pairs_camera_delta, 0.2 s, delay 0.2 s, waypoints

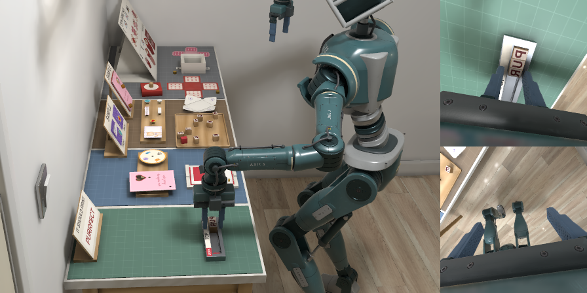R 224 -428 2246, -4 86 51, 49 -43 76, 110. L -21 217 1662, -3 86 51, 99 -3 11, 33. Base. Camera 1069, 4 -86 -51

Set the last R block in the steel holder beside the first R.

R: position x=+0 y=+0 z=+0 | L: position x=+0 y=-64 z=+29 rotation rx=-0.1 ry=+0.1 rz=+0.0 | base forward=+0 left=+0 turn_left=+0.0
